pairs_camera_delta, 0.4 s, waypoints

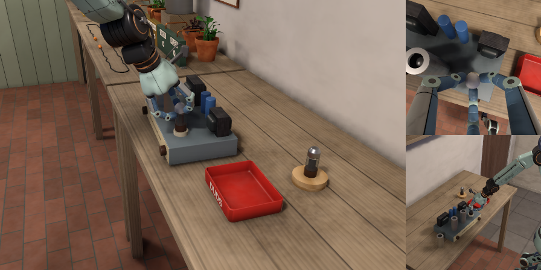R -59 -63 911, 39 62 69, 19 68 -71, 25, tips 0 -23 144, 17 10 143, -16 9 142. Base. Camera 502, 2 -88 -47

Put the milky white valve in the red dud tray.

position x=+0 y=+5 z=+3 grip=+15 thumb thumb_x=+0 thumb_y=-4 thumb_z=+2 index index_x=+4 index_y=+2 index_z=+3 middle middle_x=-6 middle_y=+4 middle_z=+4 | base forward=+0 left=+0 turn_left=+0.0
